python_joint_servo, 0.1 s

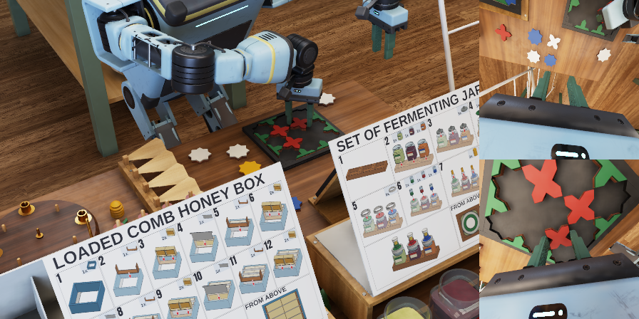R joints 127 5 -103 99 -85 78 -34, 420 50 27, 0 -1 -100, -80 -60 0, 42. L joints 138 32 -87 81 103 -105 -46, 563 193 240, 1 1 -100, -99 13 0, 34. Torso joints 358. Base. Camera 1609 -983 1132, -65 45 -62, 61 79 -6
right.servo_j([2.216, 0.081, -1.789, 1.725, -1.492, 1.356, -0.593])
right.gripper.move(0.042)
left.servo_j([2.417, 0.559, -1.511, 1.419, 1.793, -1.838, -0.810])
left.gripper.move(0.034)
torso.move(0.358)
base.move(0.000, 0.000, 0.000)

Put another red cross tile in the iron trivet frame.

right.gripper.move(0.057)
